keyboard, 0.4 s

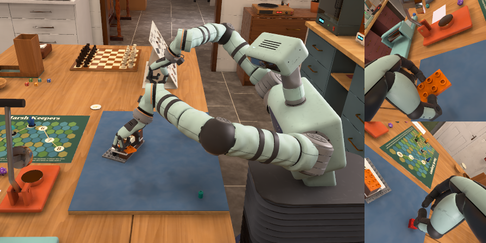R -79 536 1222, 0 100 0, -99 0 15, 0, tips 15 31 90, 15 48 92, 5 36 62. L -158 634 918, -2 100 8, 80 -3 60, 17, tips 15 -18 92, 15 -57 92, 5 -37 53. Base. Camera 775, 2 50 87, 100 -3 0

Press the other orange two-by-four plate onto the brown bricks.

L> a7 r1 w35 i1 e16 l1 x15
